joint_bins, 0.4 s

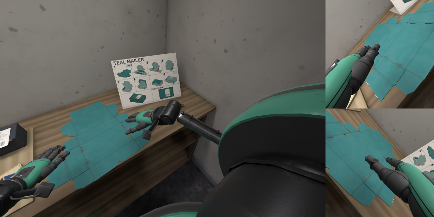R joints -6 37 -11 129 28 -66 12, 407 -184 976, 10 4 -99, 93 34 10, 45, tips 77 82 87, 26 138 103, 4 145 110, -16 135 107, -36 117 93. L joints -2 33 -16 129 23 -69 14, 408 150 978, 9 -4 -99, -93 34 -10, 29, tips 55 -104 74, 26 -143 97, 5 -154 102, -18 -145 98, -39 -120 89. Torso joints 391. Base. Head -35 43. Camera 74 -48 1454, 59 -42 -69, -58 -82 1

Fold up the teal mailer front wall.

128 128 128 128 128 128 128 77 126 129 128 128 129 126 128 129 127 128 134 123 128 128 128 128 128 128 128 128 128 128 77 128 128 128 128 128 128 128 128 128 128 128 128 128 128 128 128 128 128 128 129 128
